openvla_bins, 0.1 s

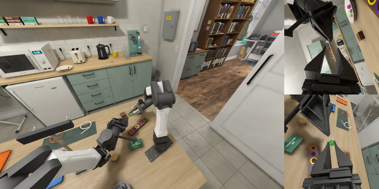R -83 139 660, -82 57 -3, -56 -79 23, 15. L -107 165 630, 11 -64 76, -60 56 57, 34. Camera 658, 0 -78 -62

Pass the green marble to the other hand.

128 129 127 127 128 129 45 128 128 129 128 129 128 115
